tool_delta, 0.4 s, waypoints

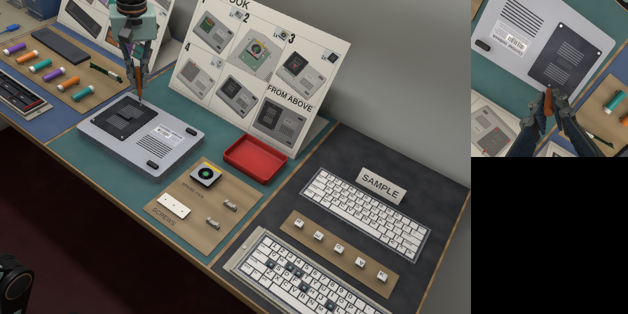R -180 631 828, 0 100 -2, -97 -1 -25, 11. Base. Camera 739, 7 73 68, 100 -9 0

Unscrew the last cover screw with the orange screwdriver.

R501502503502500389495 B500500500
